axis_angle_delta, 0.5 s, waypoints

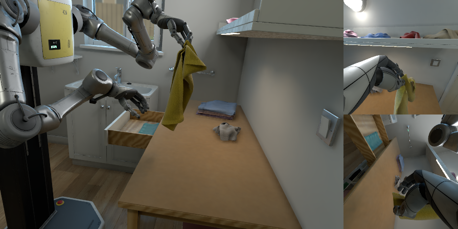R 486 -6 1022, 69 -3 -72, 18 97 13, 43, tips 14 21 134, 25 80 135, 7 80 135, -12 81 131. L 644 7 1323, 38 -45 -81, -87 -47 -15, 0, tips 19 -54 132, 26 -71 135, 6 -68 135, -12 -66 131. Base. Camera 729 -947 1363, -10 94 -33, 99 14 8

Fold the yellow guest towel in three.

right position: -0.1 4.8 0.0; rotation: -0.75 -0.46 0.47 11.5; gripper: 4.3; thumb: 0.0 0.0 -0.1
left position: 0.1 -0.4 1.0; rotation: 0.00 0.05 1.00 2.6; thumb: 0.3 -2.5 -1.4; index: -0.2 1.6 -0.5; middle: 0.0 0.9 -0.3; ring: 0.0 0.0 0.0
base: 0.0 0.0 0.0
